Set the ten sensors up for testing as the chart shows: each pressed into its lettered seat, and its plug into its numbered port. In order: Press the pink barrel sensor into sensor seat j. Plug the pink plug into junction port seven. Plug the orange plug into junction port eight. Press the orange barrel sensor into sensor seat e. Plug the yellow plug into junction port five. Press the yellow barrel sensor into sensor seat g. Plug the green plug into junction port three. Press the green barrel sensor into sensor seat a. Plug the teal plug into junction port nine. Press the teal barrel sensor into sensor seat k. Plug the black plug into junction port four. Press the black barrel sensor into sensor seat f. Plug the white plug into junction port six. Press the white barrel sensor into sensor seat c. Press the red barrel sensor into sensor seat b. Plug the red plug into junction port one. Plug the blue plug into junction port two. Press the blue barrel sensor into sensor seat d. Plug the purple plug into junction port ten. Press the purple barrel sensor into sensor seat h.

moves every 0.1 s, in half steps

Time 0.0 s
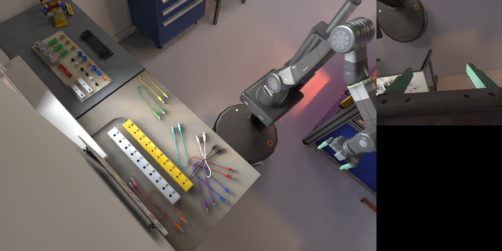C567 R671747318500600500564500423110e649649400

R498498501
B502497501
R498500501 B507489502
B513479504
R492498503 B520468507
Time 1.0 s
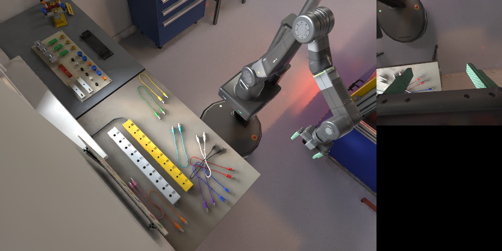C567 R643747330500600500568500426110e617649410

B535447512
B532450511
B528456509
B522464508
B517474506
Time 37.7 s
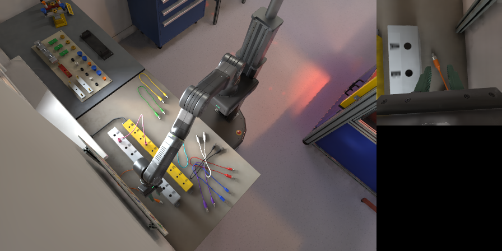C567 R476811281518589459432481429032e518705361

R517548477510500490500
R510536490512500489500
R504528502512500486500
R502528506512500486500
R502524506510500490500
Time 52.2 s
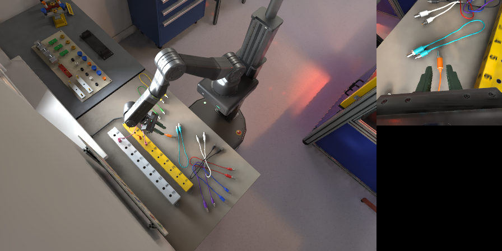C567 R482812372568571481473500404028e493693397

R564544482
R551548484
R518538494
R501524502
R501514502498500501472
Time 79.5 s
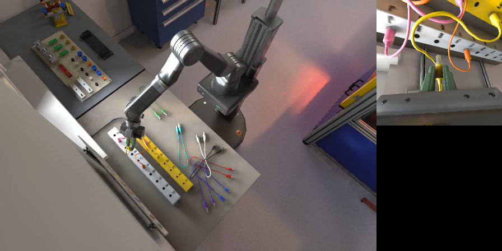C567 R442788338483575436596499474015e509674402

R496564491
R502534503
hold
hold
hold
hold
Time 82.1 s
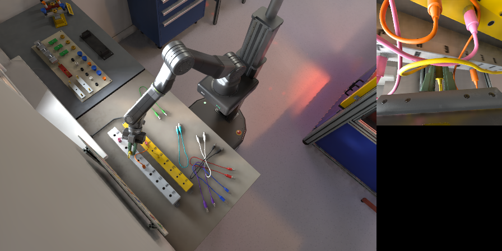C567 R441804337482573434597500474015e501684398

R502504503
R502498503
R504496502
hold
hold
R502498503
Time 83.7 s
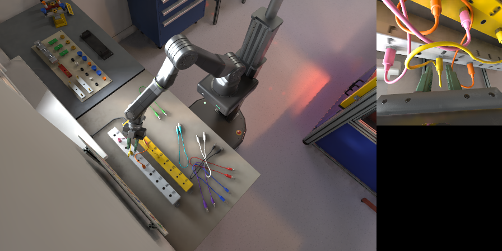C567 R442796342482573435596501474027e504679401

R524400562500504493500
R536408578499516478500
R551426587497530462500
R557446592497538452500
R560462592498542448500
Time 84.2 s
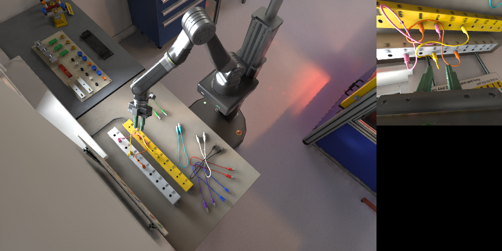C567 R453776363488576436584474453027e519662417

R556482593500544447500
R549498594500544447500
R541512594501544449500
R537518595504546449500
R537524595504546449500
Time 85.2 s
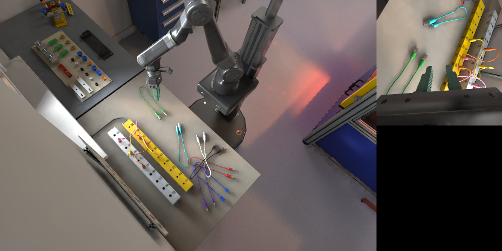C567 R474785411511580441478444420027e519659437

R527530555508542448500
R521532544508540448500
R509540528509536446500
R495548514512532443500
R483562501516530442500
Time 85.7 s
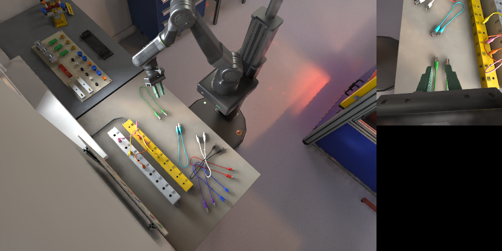C567 R476794419528576441434470431027e505668442

R478574491519526445500
R486578491514518462500
R492570493509510478500
R499542498
R503514500502502499500
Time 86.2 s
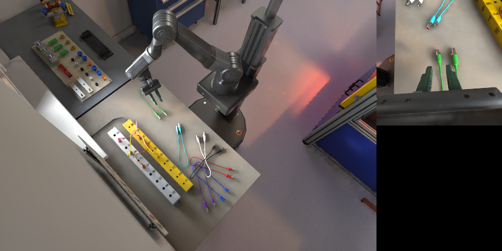C567 R472812418543571444420500440027e487686439

hold
R502498499500500500500
hold
hold
R523508475498492501500
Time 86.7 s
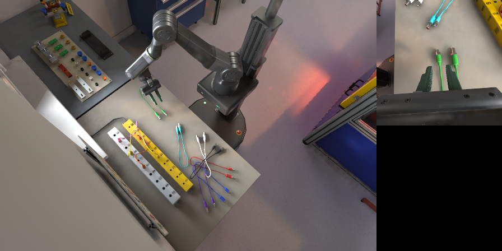C567 R473812417543571444420500439027e487686439

R542520450498486501500
R541528449
R529530468
R515532486
R506532495
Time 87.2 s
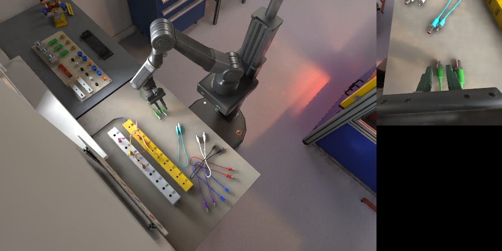C567 R480819408546571446424500435027e484690431

R503524500
R503514500500500500474
hold
hold
hold
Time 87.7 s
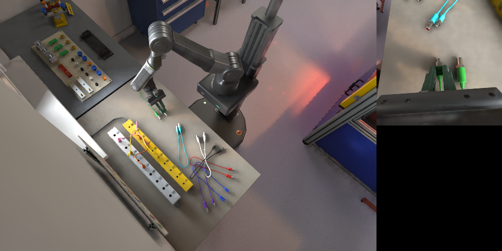C567 R480823408546571446424500435013e482693431

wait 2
R503496500
R503484500
R503468500
R503450500
R503440500
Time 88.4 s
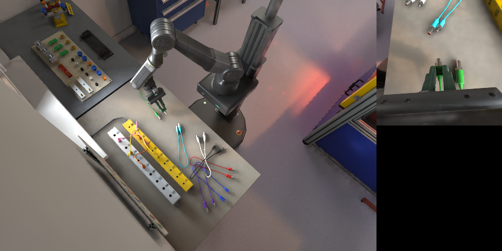C567 R480819408546571446424500435013e486688431

R503458500
hold
R502498499
hold
hold
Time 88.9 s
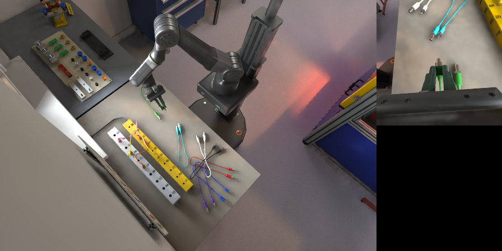C567 R480812408546571446424500435013e489684432

hold
hold
R503500498
hold
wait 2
R494468502506496508500
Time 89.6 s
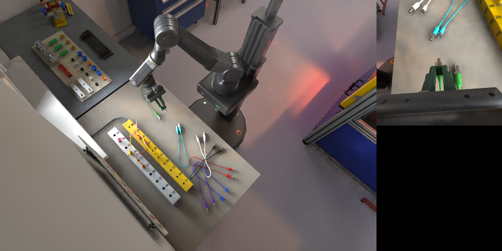C567 R480812408546571446424500435013e489684431

R487434502513492518500
R484400502521490524500
R483382501523490527500
R484372499523490533500
R492370499522490536500
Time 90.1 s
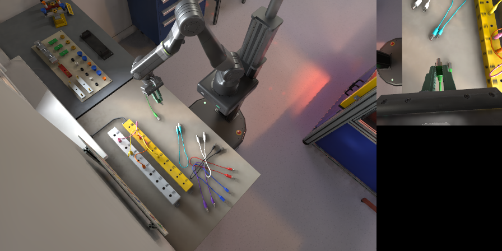C567 R475787408532587463430495429013e515662429

R504372492522490536500
R520376480522490536500
R538386464519486535500
R555398450518480534500
R572418440517474532500
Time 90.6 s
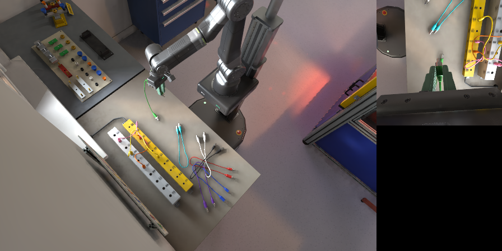C567 R482755401504599483443489419013e554647434

R584436431514470532500
R592456425511466527500
R599470425510462523500
R604484429509458521500
R608492431509456521500
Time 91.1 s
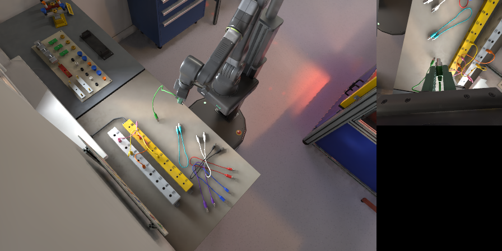C567 R507744382482598492475488404013e574646447

R608500428508456524500
R602506420506458528500
R583512404505464529500
R558518391504474532500
R522532380501488532500
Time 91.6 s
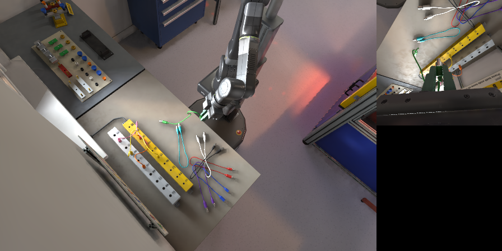C567 R530745359459590489511493401013e571645443

R491544379500498530500
R457558390501508524500
R435568404503514520500
R421578422503516518500
R416586433502516516500
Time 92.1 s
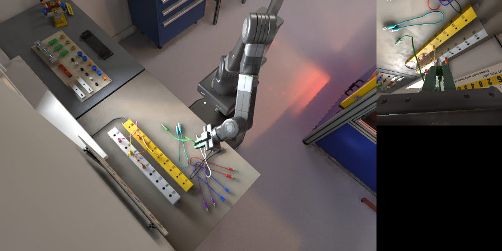C567 R520760332440579494505497400013e569653402

R416594446504514515500
R418602455502514513500
R421608465501512512500
R425614474502510509500
R435620484503508508500
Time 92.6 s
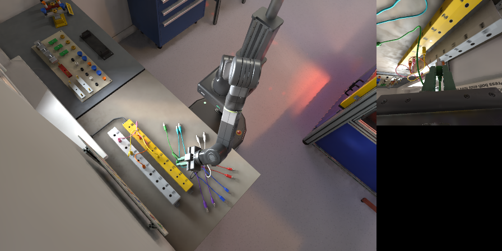C567 R501786319431572503494499400013e558673371

R448622492502506506500
R468600501
R486570508500502500500
R496536508
R498514507
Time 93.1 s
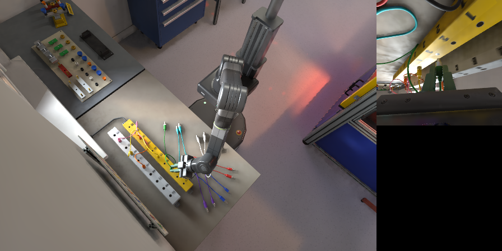C567 R494808318429570506492500400013e551689358

hold
hold
hold
hold
R498498504
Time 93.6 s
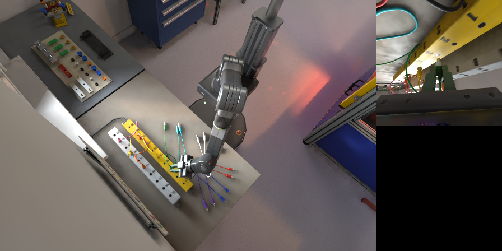C567 R494809318429570506491500400013e551689358

R496498505
hold
hold
hold
R498504501
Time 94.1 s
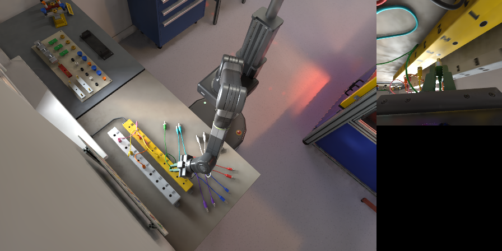C567 R493808318429570506491500400013e551689358

R498510501500502500500
R498512501
R501512502
R501510502
R500510503
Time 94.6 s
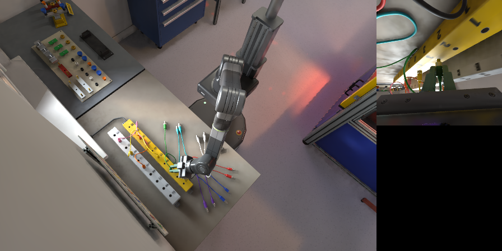C567 R493812318429570507490500400013e550692356

R500508503
R500506503
hold
hold
R500510503
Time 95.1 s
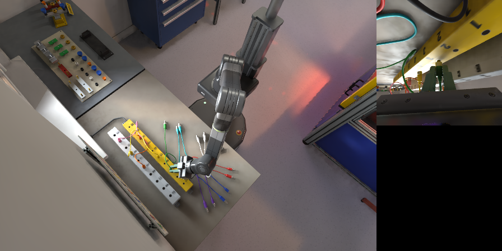C567 R493812318429570507490500400013e550692356

R500516503
R500518503
R500516503
R500512503
hold
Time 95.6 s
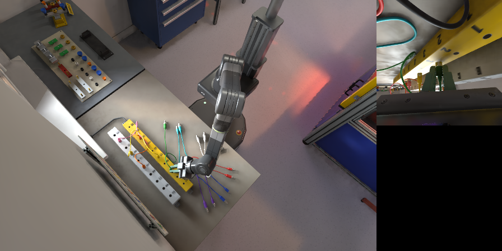C567 R493813318428569507490500400013e550694355

R500504503
R500498503
R500496503
hold
R500496503500500500500
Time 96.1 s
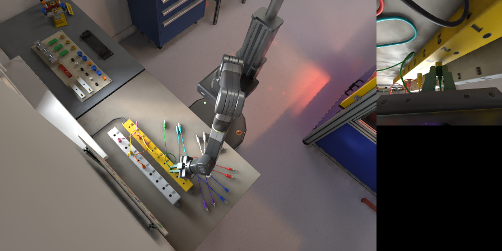C567 R493813318429570507491500400013e550693356

hold
hold
hold
hold
hold
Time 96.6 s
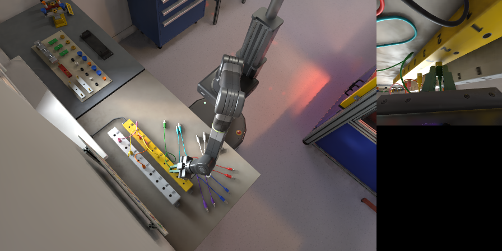C567 R493813318429570507491500400013e550693356

hold
hold
hold
hold
hold
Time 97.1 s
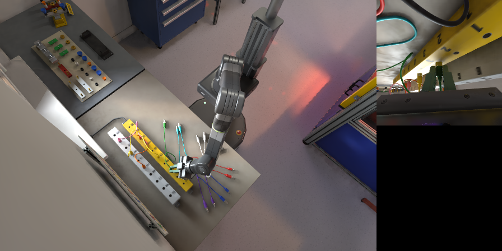C567 R493813318429570507491500400013e550693356

hold
hold
hold
hold
hold
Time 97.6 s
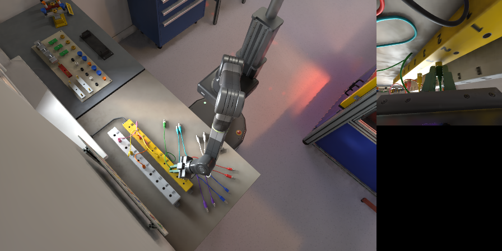C567 R493813318429570507491500400013e550693356

hold
hold
hold
hold
hold
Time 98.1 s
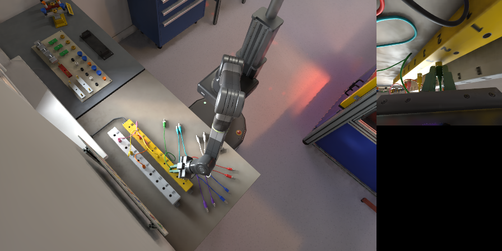C567 R493813318429570507491500400013e550693356

hold
hold
hold
hold
hold
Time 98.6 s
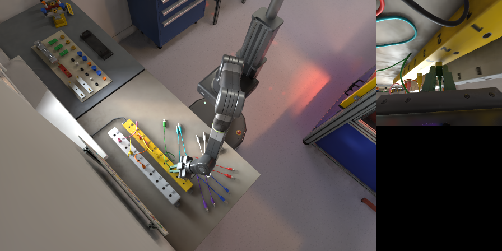C567 R493813318429570507491500400013e550693356

hold
hold
hold
hold
hold
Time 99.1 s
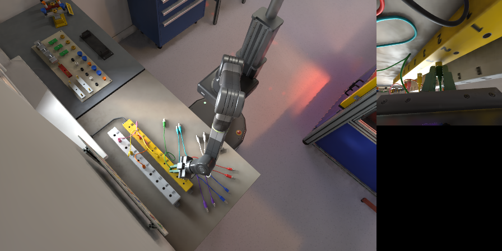C567 R493813318429570507491500400013e550693356

hold
hold
hold
hold
hold
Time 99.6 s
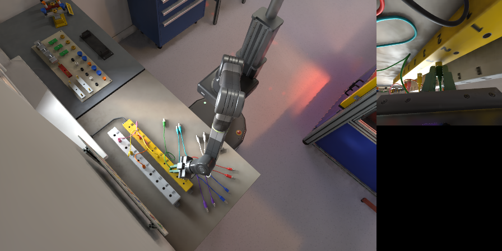C567 R493813318429570507491500400013e550693356

hold
hold
hold
hold
R500496503500500500515
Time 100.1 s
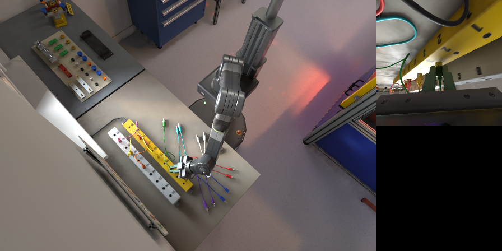C567 R493813318429570507491500400013e550693356

hold
hold
hold
R504496502
R517474499
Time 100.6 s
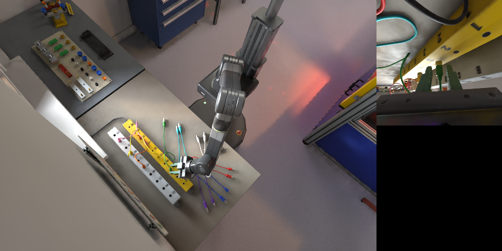C567 R494812318429571507490500400028e550692356

R536446498
R552416503504498502500
R555398513511494502500
R537402539528486497500
R516418568547476492500
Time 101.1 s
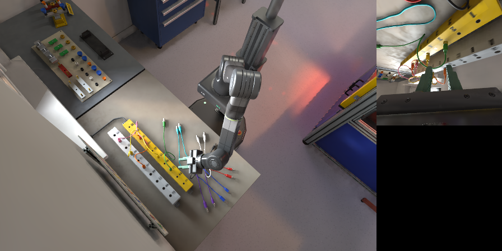C567 R505790323429570511499514401028e561677366

R503434586557470489500
R499444591559470485500
R497452592561470481500
R496458591561470478500
R492468589559472475500
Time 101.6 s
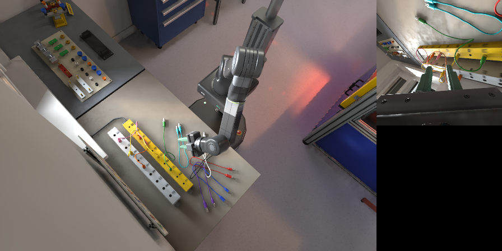C567 R505777346435570529531560426028e562665381

R487476582558474471500
R482486576557476466500
R478496567555476463500
R473504561553478460500
R468512554550482457500
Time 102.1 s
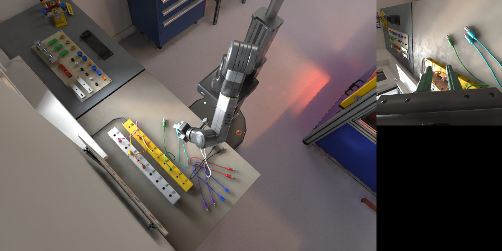C567 R499775364449569551565570471028e556663385

R463522548547484452500
R459532541543486447500
R456538541539486443500
R455544539534488439500
R456552541527488437500
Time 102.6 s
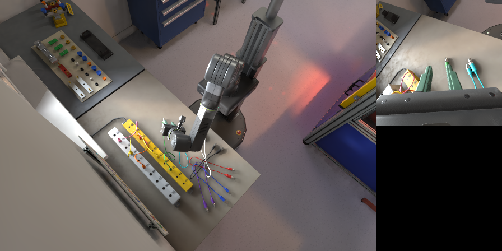C567 R489784373474567570593538499028e540673377

R459558541520488437500
R470562533514492452500
R484562522507494470500
R496542511504496485500
hold
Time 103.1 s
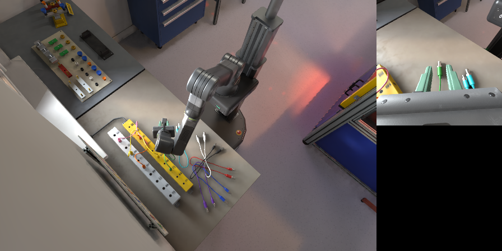C567 R482799380495564577600499508028e525687371

hold
hold
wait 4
R502500499
hold
R501498502
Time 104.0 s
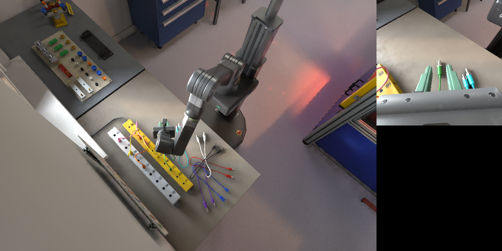C567 R482799380494564577600500508028e525687370

hold
R500512507
R498540517498502501500
R497564525
R495570529500502500500
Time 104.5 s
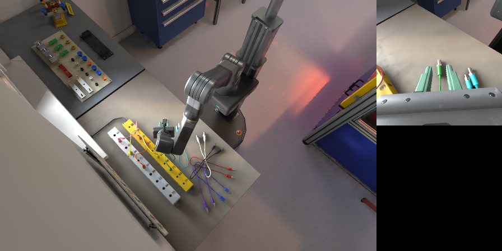C567 R482805382495564576600500507028e522691369

R496564531
R498548534
R500536530497500500500
R499534516
R501530504
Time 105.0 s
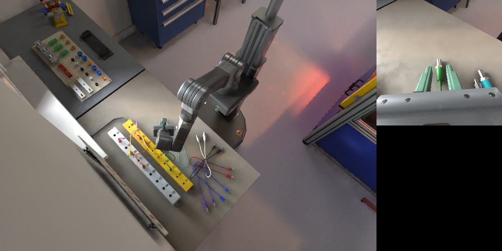C567 R481820390495565576600500506028e516699366

R502520499
R501510502500500500472
hold
hold
hold
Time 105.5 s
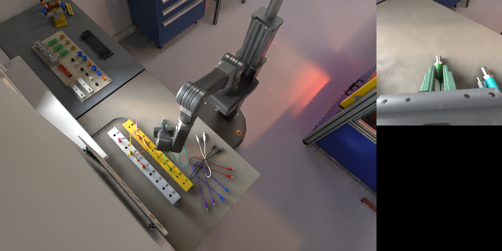C567 R481823389496564576600500506015e515702365

hold
hold
R501492502
R501478502
R501460502
R501442502
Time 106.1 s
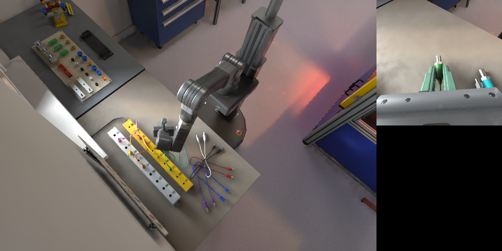C567 R481819389495565576600500506015e517698367

R501444502
R501470502
R501492502
hold
hold
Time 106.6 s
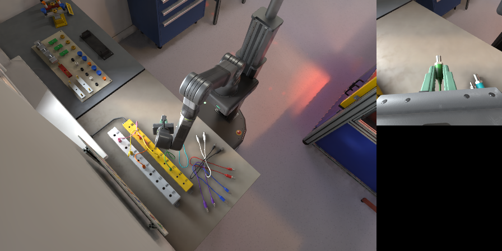C567 R481812389496565576600500506015e519693370

R513470498486504498500
R528438491469506496500
R545406486454508495500
R553394477444508495500
R554398449435506494500
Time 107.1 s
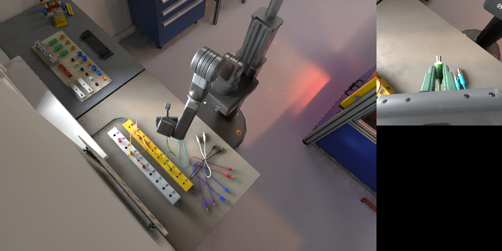C567 R489795386501585553600498502015e531670387

R550414417431500495500
R540430387435494497500
R531442369440492498500
R522452357446490498500
R518456355452488499500
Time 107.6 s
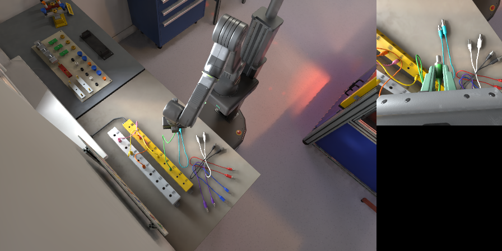C567 R499777357502600500600498508015e546655404

R518458355454488499500
R517462354454490499500
R514468354456492498500
R511476353458492497500
R503494355459496496500
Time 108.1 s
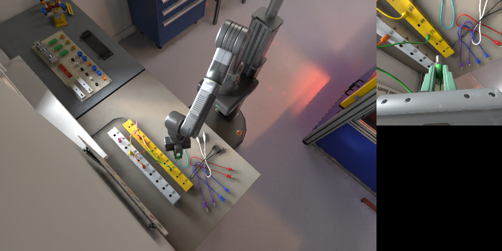C567 R503768319505593463599502517015e548658398

R492516360462500496500
R476548375468506494500
R465576394472510493500
R461600419478510494500
R467610440485510496500
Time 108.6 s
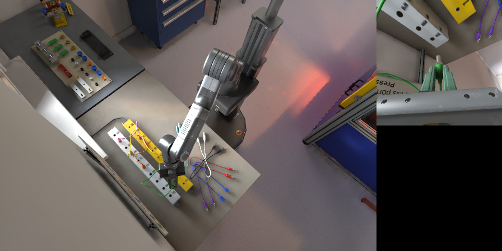C567 R496782288506579439599501511015e537673379

R479594469490506497500
R493568490
R500534503498502501500
hold
hold
